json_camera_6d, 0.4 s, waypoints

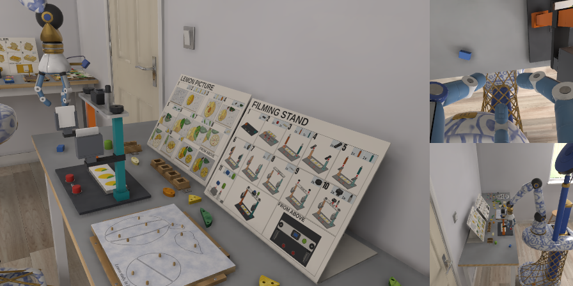R -494 -133 1133, -4 94 33, -10 33 -94, 43, tips 0 -30 147, 26 14 146, -26 15 147. Base. Camera 476, 4 -94 -33
{"arm": {"position": [-0.494, -0.133, 1.133], "rotation": [0.994, 0.068, -0.079, -0.097, 0.327, -0.940], "gripper": 0.043, "thumb": [0.000, -0.030, 0.147], "index": [0.026, 0.014, 0.146], "middle": [-0.026, 0.015, 0.147]}, "base": [0.000, 0.000, 0.000]}

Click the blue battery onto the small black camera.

{"arm": {"position": [-0.550, -0.050, 1.260], "rotation": [0.991, -0.005, 0.131, 0.125, 0.332, -0.935], "gripper": 0.043, "thumb": [0.000, -0.030, 0.147], "index": [0.025, 0.015, 0.146], "middle": [-0.026, 0.015, 0.147]}, "base": [0.000, 0.000, 0.000]}
